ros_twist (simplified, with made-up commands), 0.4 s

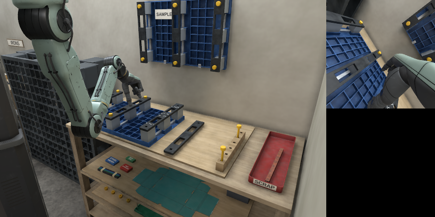R 493 299 985, 16 -21 -96, 80 61 0, 72, tips 19 -6 149, 20 118 150, 8 52 90, -13 48 80. Base. Camera -45 -790 1447, 51 76 -40, 83 -56 -3

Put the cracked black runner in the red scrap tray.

twist: {linear: {x: 0.143, y: -0.189, z: -0.014}, angular: {x: -0.15, y: -0.09, z: -0.39}}
gripper: {position: 0.072}
thumb: {thumb_x: 0.000, thumb_y: 0.000, thumb_z: 0.000}
index: {index_x: 0.000, index_y: 0.000, index_z: 0.000}
middle: {middle_x: 0.000, middle_y: 0.000, middle_z: 0.000}
ring: {ring_x: 0.000, ring_y: 0.000, ring_z: 0.000}
cmd_vel: {linear: {x: 0.000, y: 0.000}, angular: {z: 0.000}}
